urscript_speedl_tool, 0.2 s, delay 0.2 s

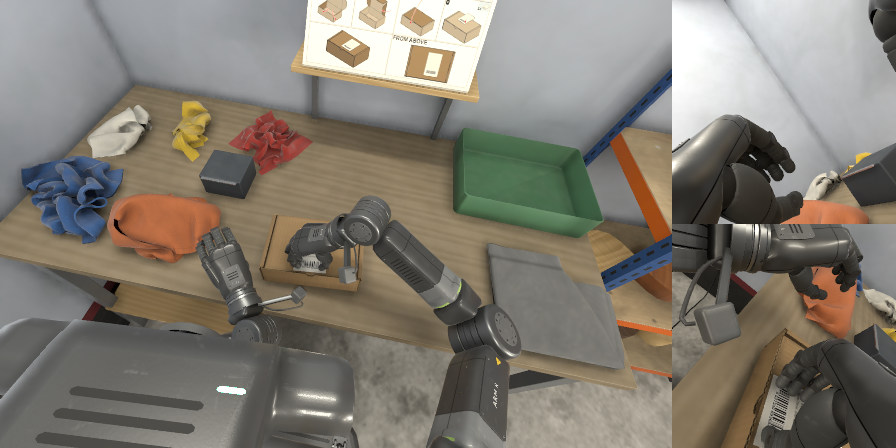R -20 646 316, 0 100 1, -98 0 18, 40, tips 15 20 124, 21 74 125, 4 75 126, -12 74 122, -27 76 109. L -205 597 345, -44 46 77, 23 89 -40, 19, tips 15 -30 124, 21 -64 125, 4 -63 125, -12 -64 121, -28 -66 109. Base. Camera 734, 5 83 55, 100 -6 0

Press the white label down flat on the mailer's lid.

speedl(in_tool([0.000, 0.002, -0.066, 0.00, 0.00, 0.00]), a=5) # right
rq_move(149) # right
set_thumb([0.000, 0.000, 0.000]) # right
set_index([0.000, 0.000, 0.000]) # right
set_middle([0.005, -0.003, -0.002]) # right
set_ring([0.000, 0.000, 0.000]) # right
set_little([0.000, 0.000, 0.000]) # right
speedl(in_tool([0.000, 0.000, 0.000, 0.00, 0.00, 0.00]), a=5) # left
rq_move(205) # left
set_thumb([0.000, 0.000, 0.000]) # left
set_index([0.000, 0.000, 0.000]) # left
set_middle([0.000, 0.000, 0.000]) # left
set_ring([0.000, 0.000, 0.000]) # left
set_little([0.000, 0.000, 0.000]) # left
set_base([0.000, 0.000, 0.00])
